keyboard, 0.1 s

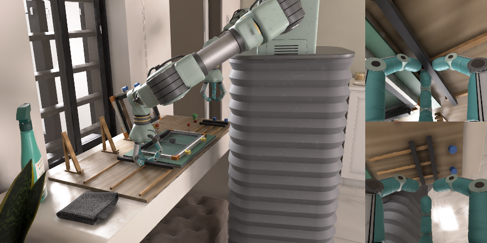R 135 367 1579, 0 100 0, 93 0 37, 24, tips 0 -20 133, 17 10 133, -17 10 132. L -148 483 1129, 0 100 0, -43 0 -90, 15, tips 0 19 133, 15 -8 132, -9 -6 134. Base. Camera 504, -1 28 96, 100 3 0

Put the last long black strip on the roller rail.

R> x1 L> x15 thumb 0 -4 -2 index -5 3 -3 middle 4 2 -4
